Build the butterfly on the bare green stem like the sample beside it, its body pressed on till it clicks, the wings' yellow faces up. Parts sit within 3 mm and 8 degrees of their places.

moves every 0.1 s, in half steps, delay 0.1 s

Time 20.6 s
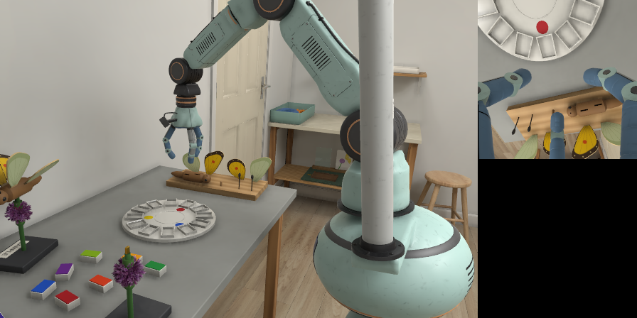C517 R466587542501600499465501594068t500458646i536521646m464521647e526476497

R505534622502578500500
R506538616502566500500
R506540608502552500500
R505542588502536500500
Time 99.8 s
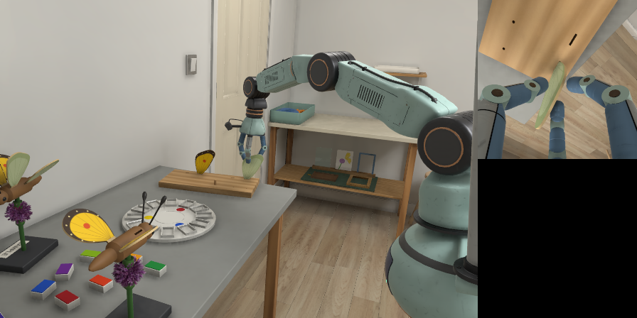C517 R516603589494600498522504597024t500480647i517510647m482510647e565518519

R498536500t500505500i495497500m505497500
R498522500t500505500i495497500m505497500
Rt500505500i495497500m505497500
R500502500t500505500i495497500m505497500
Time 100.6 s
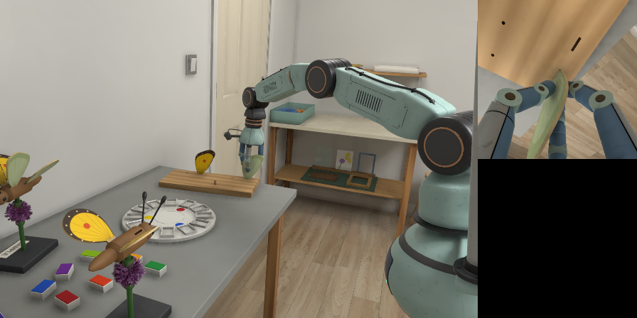C517 R515610589494600498522503597005t500488647i508505647m492505648e564523520

Rt500510497i490493495m507495495
Rt500514494i485491492m511493492
R500498500t500513493i486490491m512492491
R500488500
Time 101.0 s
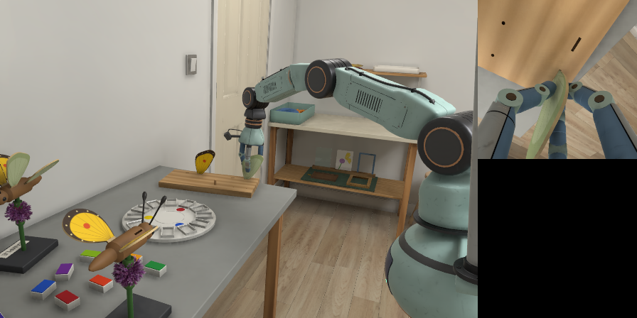C517 R515610589494600498522503597000t500490647i505505647m493505646e564523520

R500474500t500512494m513492492
R500460494
R499446484500498500500
R492436458502496502500
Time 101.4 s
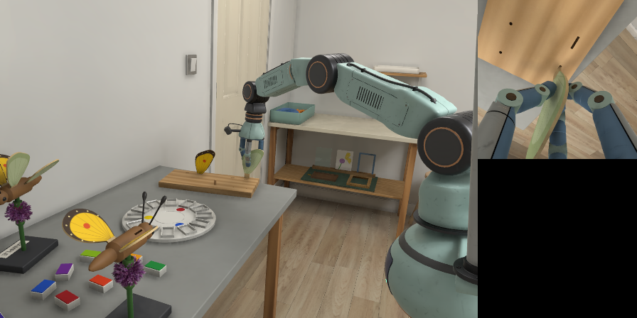C517 R515604588494600498522503597000t500490647i505505647m494505646e564520520

R487432431502492502500
R483434409502486502500
R480434397504480504500
R480438391506478506500
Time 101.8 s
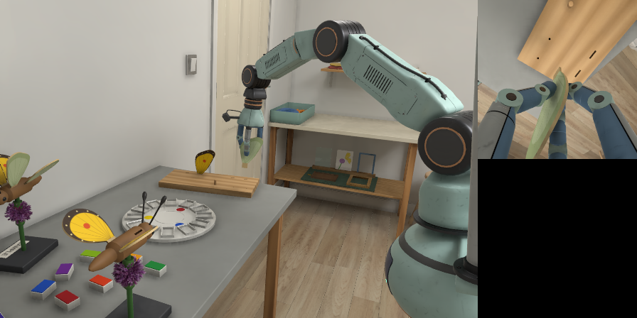C517 R512590573492600500514501599000t500490647i505504647m494505646e565499509

R480442387506474506500i488489491
R480446385504472506500
R482452387504472506500
R480454385506474506500i486491491
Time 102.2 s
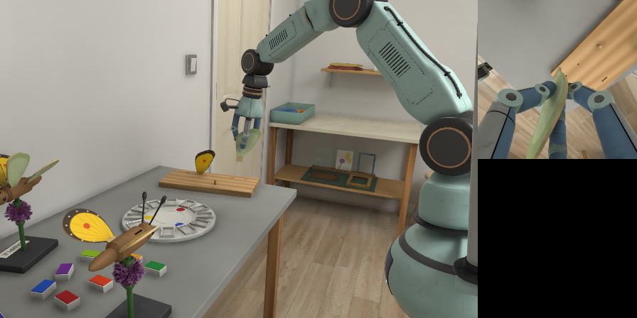C517 R508577548486599503495497600000t500490647i505504647m494504646e569479491

R480454385508474504500
R479456381508472504500
R478460383506474504500
R480462383506474504500
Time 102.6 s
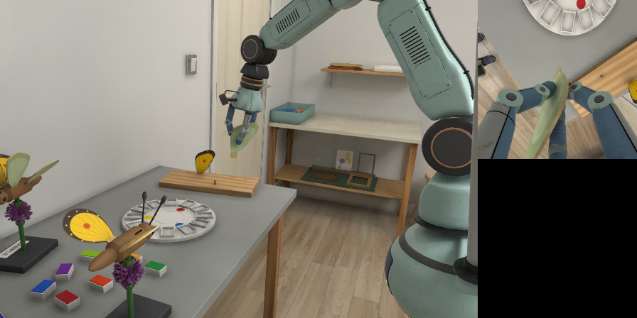C517 R504568523481598506475490596000t500491647i505505647m494505646e576466474

R479462381508474506500
R479464379508474506500
R479468379508474504500
R477470379508474504500
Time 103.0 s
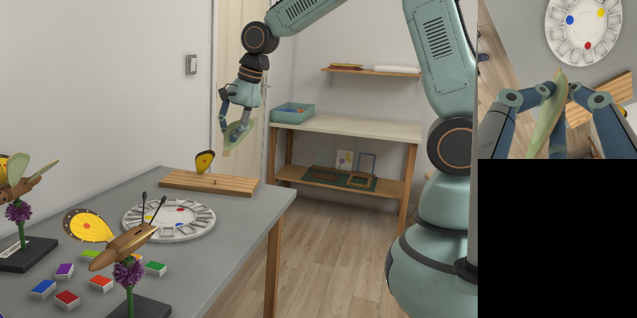C517 R500560497476597508458482589000t500491647i505505647m494505646e585459462

R475472379510474504500
R475474379510476504500
R475476377510474504500
R475480379510474502500
